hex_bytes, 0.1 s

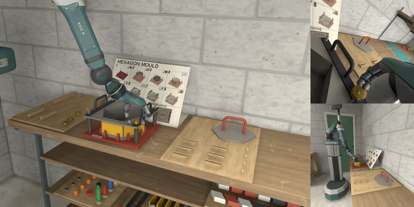R -62 436 970, 4 99 14, 100 -5 8, 32, tips 15 23 125, 22 70 126, 4 70 126. Base. Camera 553, 1 35 94, 100 -3 0

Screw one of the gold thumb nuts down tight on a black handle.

8008057FD819753715AA0800800800800800800800800800800800800
